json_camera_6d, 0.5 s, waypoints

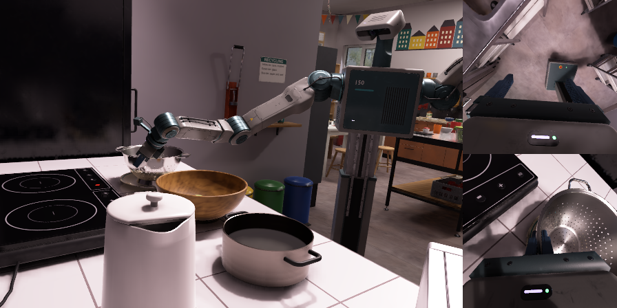R -341 32 1258, -60 61 52, 21 -50 84, 7. L 897 -64 1019, -7 98 20, -98 -11 19, 110. Camera 413, 7 -98 -20
{"right": {"position": [-0.341, 0.032, 1.258], "rotation": [-0.770, -0.614, -0.176, 0.210, -0.504, 0.838], "gripper": 0.007}, "left": {"position": [0.897, -0.064, 1.019], "rotation": [-0.204, 0.187, -0.961, -0.977, -0.107, 0.186], "gripper": 0.110}}

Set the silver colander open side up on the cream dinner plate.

{"right": {"position": [-0.342, 0.030, 1.258], "rotation": [-0.776, -0.605, -0.176, 0.209, -0.512, 0.833], "gripper": 0.000}, "left": {"position": [0.895, -0.064, 1.019], "rotation": [-0.204, 0.186, -0.961, -0.977, -0.106, 0.187], "gripper": 0.110}}
